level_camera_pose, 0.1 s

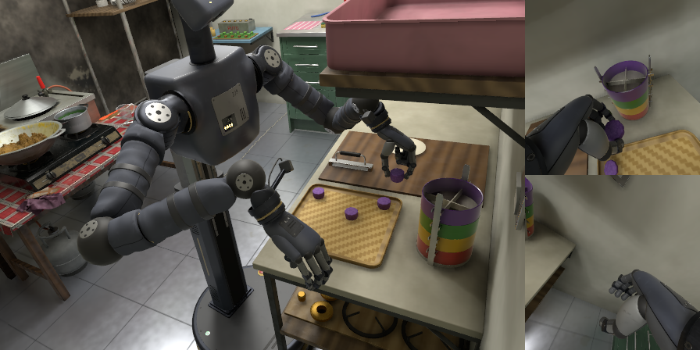R 8 587 541, 0 100 0, 80 0 -60, 47, tips 15 16 124, 21 78 125, 4 79 125, -12 79 122, -28 81 109. L 293 642 909, -13 96 -25, -95 -4 32, 20, tips 15 -22 124, 15 -70 125, 7 -44 69, -10 -41 61, -21 -40 55. Base. Camera 833, -8 55 83, 99 14 0
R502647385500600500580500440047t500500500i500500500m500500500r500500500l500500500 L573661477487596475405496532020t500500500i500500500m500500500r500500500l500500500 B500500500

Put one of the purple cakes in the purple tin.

R502647385500600500580500440048 L579653468491596473402497520005t500496499i500504500m500500501
